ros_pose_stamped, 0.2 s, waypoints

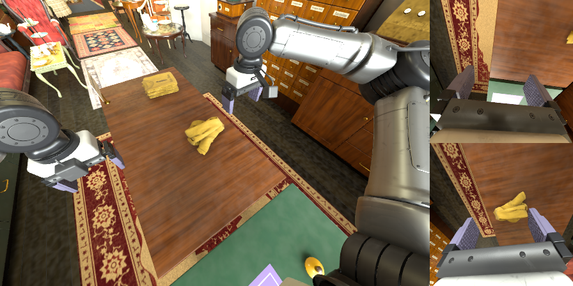R 473 -312 325, 0 0 -100, 0 100 0, 94. L 498 113 285, 0 0 -100, 0 -100 0, 94. Base. Head -34 54. Camera 218 -41 606, 48 -33 -81, -56 -83 0
right_pose: {position: {x: 0.4728, y: -0.3117, z: 0.3245}, orientation: {x: 0.000, y: -1.000, z: 0.000, w: 0.001}}
right_gripper: {position: 0.0940}
left_pose: {position: {x: 0.4981, y: 0.1125, z: 0.2854}, orientation: {x: 1.000, y: 0.000, z: -0.002, w: 0.000}}
left_gripper: {position: 0.0940}
base: {forward: 0.0000, left: 0.0000, turn_left: 0.000}
head: {pan: -0.595, tilt: 0.941}

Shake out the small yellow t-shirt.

right_pose: {position: {x: 0.4768, y: -0.3116, z: 0.3263}, orientation: {x: 0.000, y: -1.000, z: 0.000, w: 0.000}}
left_pose: {position: {x: 0.5022, y: 0.1126, z: 0.2873}, orientation: {x: 1.000, y: 0.000, z: 0.000, w: 0.000}}
base: {forward: 0.0330, left: -0.0001, turn_left: -0.009}
